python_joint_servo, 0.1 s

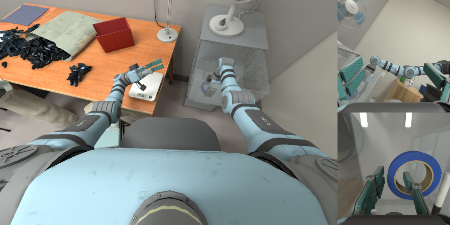R joints 50 5 36 3 -85 -82, 517 -250 21, 1 1 -100, 98 -20 0, 42. L joints 39 7 36 121 -101 -68, 472 65 273, 2 -89 45, -84 23 49, 120. Torso joints 263. Camera 79 2 655, 40 1 -92, 4 -100 0
right.servo_j([0.865, 0.079, 0.627, 0.058, -1.487, -1.436])
right.gripper.move(0.042)
left.servo_j([0.681, 0.116, 0.620, 2.107, -1.757, -1.189])
left.gripper.move(0.120)
torso.move(0.263)

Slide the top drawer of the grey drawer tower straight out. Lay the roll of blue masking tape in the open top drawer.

right.servo_j([0.847, 0.085, 0.743, 0.065, -1.569, -1.434])
